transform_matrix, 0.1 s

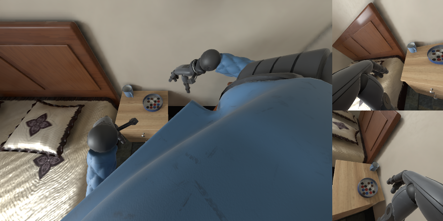R 335 -397 383, 0 0 -100, 100 0 0, 92, tips 17 -13 122, 29 106 124, 6 86 122, -17 92 122. L 365 -13 360, 0 0 -100, -100 0 0, 96, tips 17 13 122, 29 -106 123, 6 -107 125, -18 -107 121. Camera 85 -49 851, 35 -35 -87, -70 -71 0
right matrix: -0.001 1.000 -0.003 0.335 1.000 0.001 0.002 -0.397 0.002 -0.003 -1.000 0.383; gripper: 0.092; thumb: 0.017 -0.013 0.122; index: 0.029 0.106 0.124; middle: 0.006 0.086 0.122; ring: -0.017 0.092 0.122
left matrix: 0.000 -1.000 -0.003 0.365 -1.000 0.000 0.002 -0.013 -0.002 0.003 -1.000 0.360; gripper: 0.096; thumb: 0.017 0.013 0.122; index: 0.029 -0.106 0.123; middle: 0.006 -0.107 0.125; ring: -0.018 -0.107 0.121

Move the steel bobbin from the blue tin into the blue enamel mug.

right matrix: -0.002 1.000 -0.002 0.334 1.000 0.002 0.001 -0.397 0.001 -0.002 -1.000 0.382; gripper: 0.071; index: 0.029 0.105 0.123; middle: 0.006 0.044 0.079; ring: -0.013 0.040 0.070
left matrix: 0.001 -1.000 -0.001 0.365 -1.000 -0.001 0.001 -0.013 -0.001 0.001 -1.000 0.360
